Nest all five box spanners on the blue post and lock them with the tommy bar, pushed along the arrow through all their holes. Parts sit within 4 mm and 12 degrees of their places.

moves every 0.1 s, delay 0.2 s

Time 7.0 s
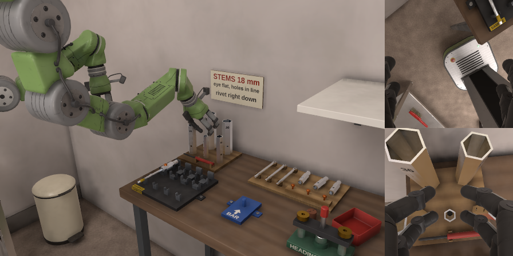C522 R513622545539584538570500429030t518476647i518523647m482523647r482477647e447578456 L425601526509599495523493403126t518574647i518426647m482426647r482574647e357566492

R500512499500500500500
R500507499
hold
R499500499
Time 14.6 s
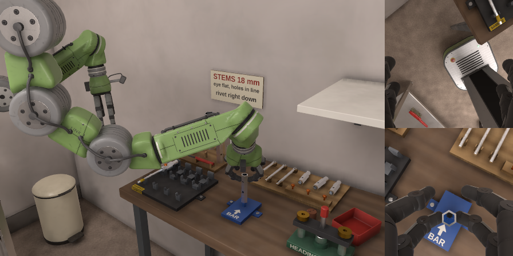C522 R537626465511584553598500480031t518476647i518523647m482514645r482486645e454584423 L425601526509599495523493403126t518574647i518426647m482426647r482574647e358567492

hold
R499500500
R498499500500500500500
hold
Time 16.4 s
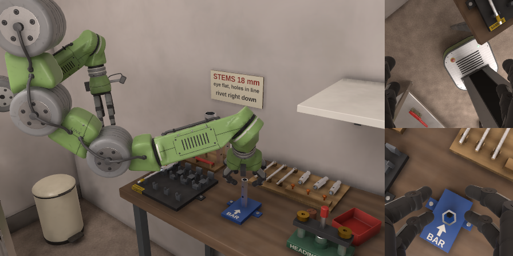C522 R537627464511584553598500480039t518472647i518528647m482528646r482472646e454584423 L425601526509599495523493403126t518574647i518426647m482426647r482574647e358567492

R493479531500497500500
R491482544500496500500
R490486553500496500500
R489489556501496500500
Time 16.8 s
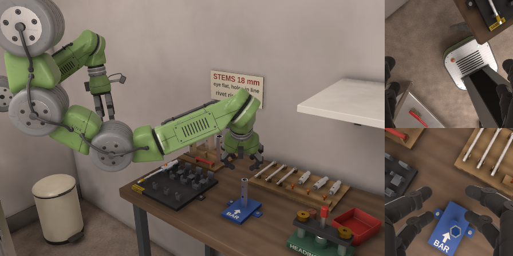C522 R535618473510584553598500483039t518472647i518528647m482528646r482472646e455582425 L425601526509599495523493403126t518574647i518426647m482426647r482574647e358567492

R489491556501495500500
R489492556501495500500
R489495556500496500500
R489496556500496500500
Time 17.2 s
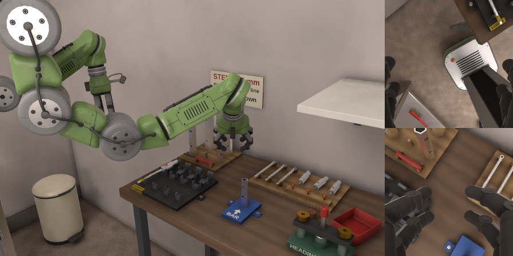C522 R531614496506584554599500489039t518472647i518528647m482528646r482472646e457579433 L425601526509599495523493403126t518574647i518426647m482426647r482574647e358567492

R489497556500495500500
R489499555501495500500
R490501550
R491504542501498499500
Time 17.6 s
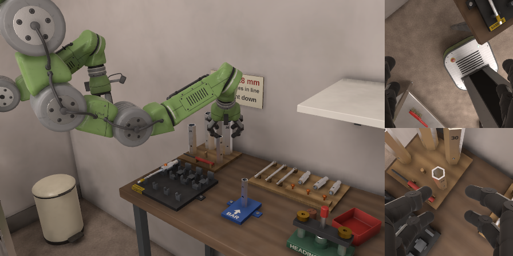C522 R526613520502584554600500495039t518472647i518528647m482528646r482472646e461576443 L425601526509599495523493403126t518574647i518426647m482426647r482574647e358567492

R494507527
R497509513
R499506503
Re502505502
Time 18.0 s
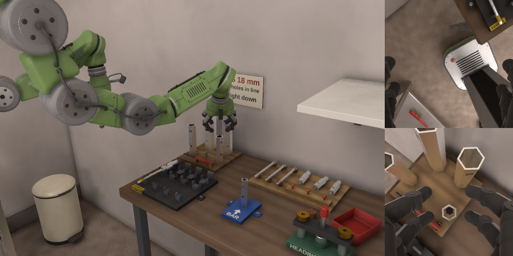C522 R523615535501584554600500498039t518472647i518528647m482528646r482472646e463572452 L425601526509599495523493403126t518574647i518426647m482426647r482574647e357567492

hold
hold
R499506500
R499512499
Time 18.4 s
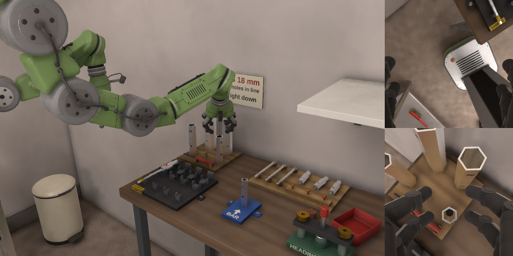C522 R523616535501584554600500498039t518472647i518528647m482528646r482472646e463573452 L425601526509599495523493403126t518574647i518426647m482426647r482574647e357567492

R499516499
R500515499
R500514499
R499510499
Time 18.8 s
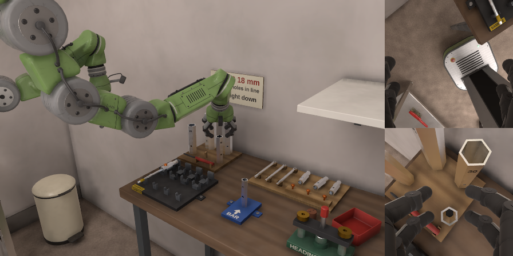C522 R523622536501584555600500498039t518472647i518528647m482528646r482472646e463574452 L425601526509599495523493403126t518574647i518426647m482426647r482574647e357567492

hold
hold
hold
hold
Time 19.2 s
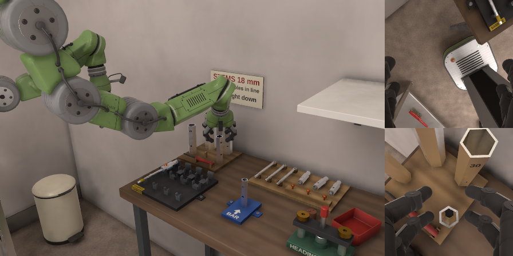C522 R523625535501584554600500498039t518472647i518528647m482528646r482472646e463575452 L425601526509599495523493403126t518574647i518426647m482426647r482574647e357567492

Rm500494502r500506502
Rm500488498r500512498
Rm500487497r500513497
Rm500486496r500514496
Rm500489497r500512497
Rm500488497r500512497
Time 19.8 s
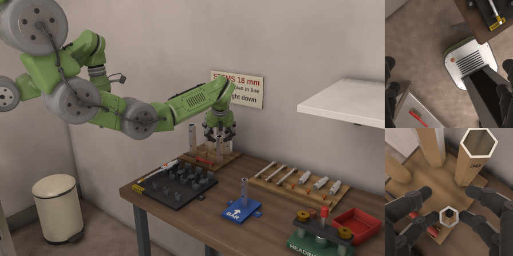C522 R523625535501584554600500498039t518472647i518528647m482519645r482481645e463575452 L425601526509599495523493403126t518574647i518426647m482426647r482574647e357567492

Rr500512496
Rm500488496
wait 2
R499496499
R499491499
R500484500
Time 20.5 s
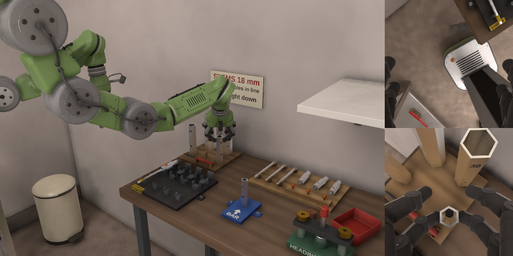C522 R523625535501584554600500498039t518472647i518528647m482517646r482483646e463575452 L425601526509599495523493403126t518574647i518426647m482426647r482574647e357567492

R500479500
R500470499
R499463496500502500500
R501458488500508500500
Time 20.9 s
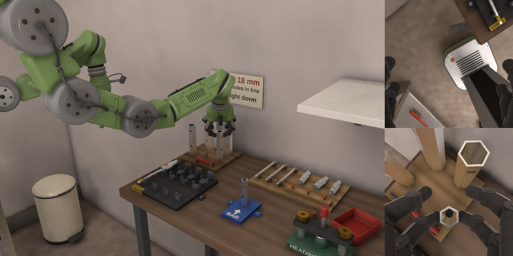C522 R523619535501584554600500498039t518472647i518528647m482517646r482483646e463574452 L425601526509599495523493403126t518574647i518426647m482426647r482574647e357567492

R503459480499514501500
R505462472500518500500
R506468467500520500500
R507475462500521500500
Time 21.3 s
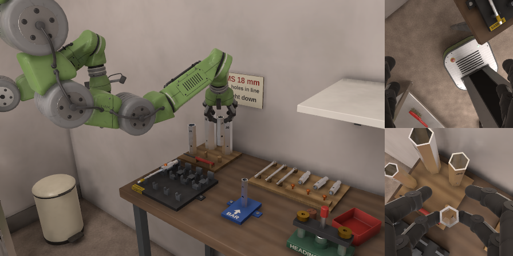C522 R525602530509584554599500484039t518472647i518528647m482517646r482483646e462572450 L425601526509599495523493403126t518574647i518426647m482426647r482574647e357567492

R507477460500521501500
R508481458499521500500
R508485457499521500500
R508488455500521500500
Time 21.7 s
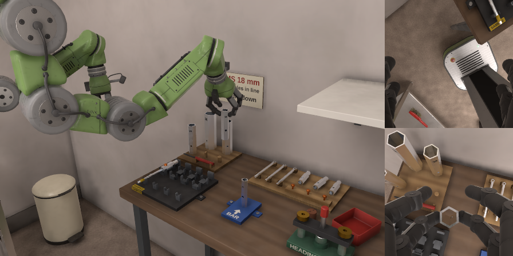C522 R528592514524584549590500456039t518472647i518528647m482517646r482483646e457572444 L425601526509599495523493403126t518574647i518426647m482426647r482574647e358567492

R507490455500520500500
R507492454499520500500
R508494454499521500500
R508497455500521500500
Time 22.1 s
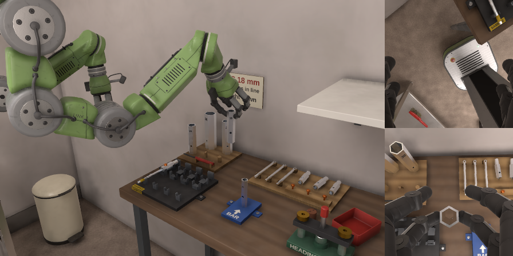C522 R532588496537584541574500433039t518472647i518528647m482517646r482483646e452573437 L425601526509599495523493403126t518574647i518426647m482426647r482574647e358567492

R507500454500521500500
R507503456499520500500
R506506458499518500500
R505511464499514500500
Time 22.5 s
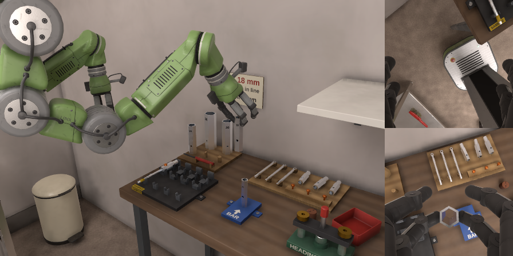C522 R536587477547584528551501414039t518472647i518528647m482517646r482483646e448574431 L425601526509599495523493403126t518574647i518426647m482426647r482574647e358567492

R504516470500511500500
R502517482
R500514492499503500500
R499508498499501500500
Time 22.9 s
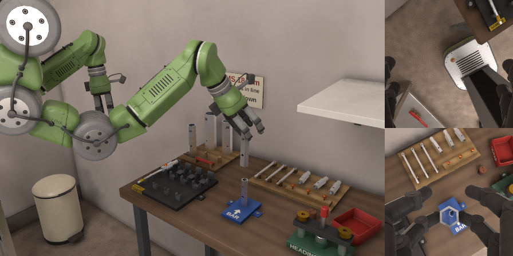C522 R539593463551584519534501406039t518472647i518528647m482517646r482483646e444576428 L425601526509599495523493403126t518574647i518426647m482426647r482574647e358567492

Re504514501
Re505513501
hold
Re502505500
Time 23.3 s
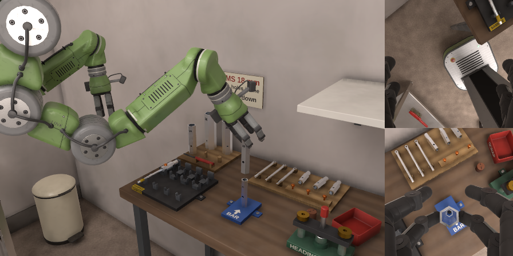C522 R539596462551584517533500405039t518472647i518528647m482517646r482483646e443578427 L425601526509599495523493403126t518574647i518426647m482426647r482574647e358567492

hold
hold
R498504499
R498509499
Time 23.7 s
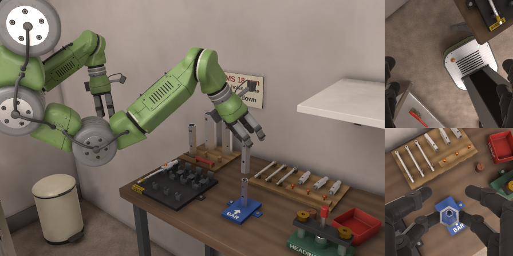C522 R539596462551584517533500405039t518472647i518528647m482517646r482483646e444580427 L425601526509599495523493403126t518574647i518426647m482426647r482574647e358567492

R499513500
R499512500
R499510500
R498507499
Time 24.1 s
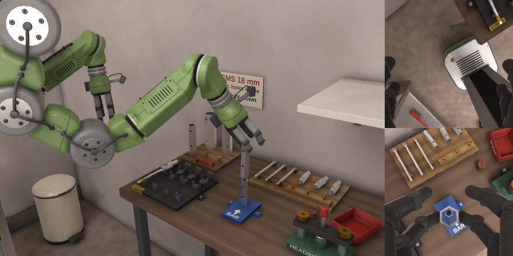C522 R539600462551584517533500405039t518472647i518528647m482517646r482483646e442581427 L425601526509599495523493403126t518574647i518426647m482426647r482574647e358567492

R498505499
R499505499
R499503500
hold
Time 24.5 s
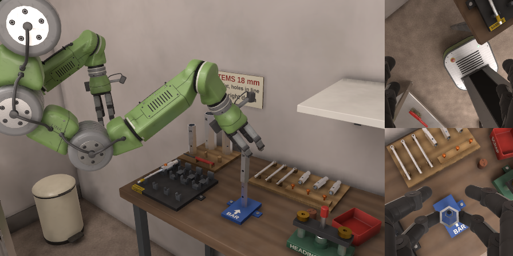C522 R539603462551584517533500406039t518472647i518528647m482517646r482483646e441582426 L425601526509599495523493403126t518574647i518426647m482426647r482574647e358567492

hold
hold
R498509500
R498521500
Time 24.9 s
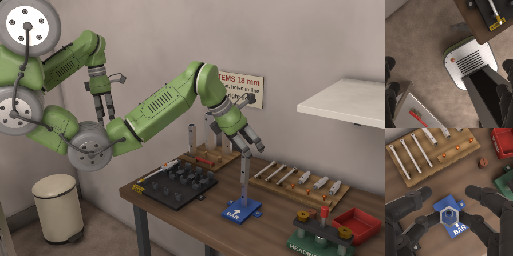C522 R539604462551584517533500405039t518472647i518528647m482517646r482483646e441582426 L425601526509599495523493403126t518574647i518426647m482426647r482574647e358567492

R498531499
R498534499
R498533500
R498529500
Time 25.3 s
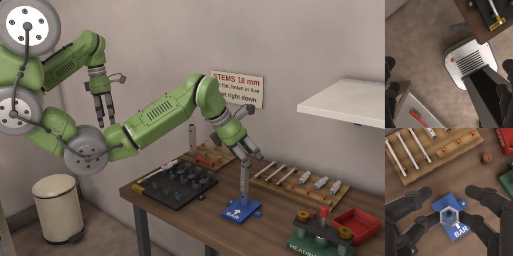C522 R539614462551584517533500406039t518472647i518528647m482517646r482483646e439584425 L425601526509599495523493403126t518574647i518426647m482426647r482574647e358567492

R499519500
R498511500
R498504500
hold
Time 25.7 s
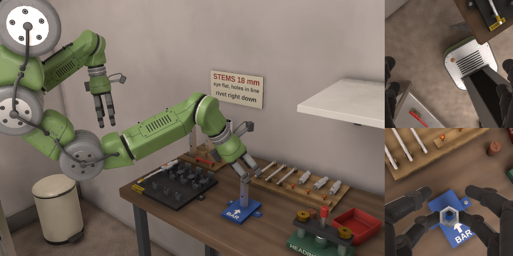C522 R539624462551584517533500406039t518472647i518528647m482517646r482483646e436587424 L425601526509599495523493403126t518574647i518426647m482426647r482574647e358567492

hold
Rt500497500i500503500m500509500r500491500
Rm500507499r500493499
Rm500507498r500493498
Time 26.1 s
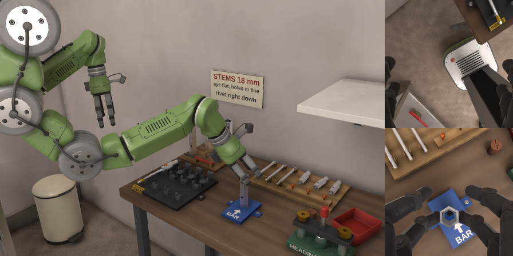C522 R539625462551584517533500406040t518472647i518528647m482517646r482483646e436587424 L425601526509599495523493403126t518574647i518426647m482426647r482574647e358567492

Rt500499500m500510500r500490500
Rm500508501r500491501
Rm500506502r500494502
Rm500502501
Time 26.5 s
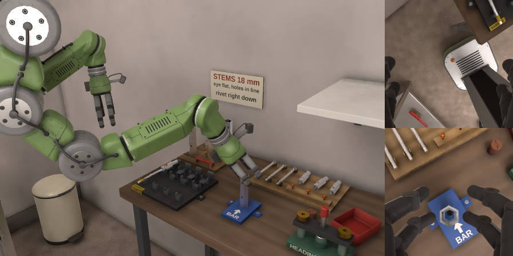C522 R539625462551584517533500406045t518469647i518531647m482528645r482473645e436587424 L425601526509599495523493403126t518574647i518426647m482426647r482574647e358567492

Rr500500501
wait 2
R500489500
R499478501
R496472509
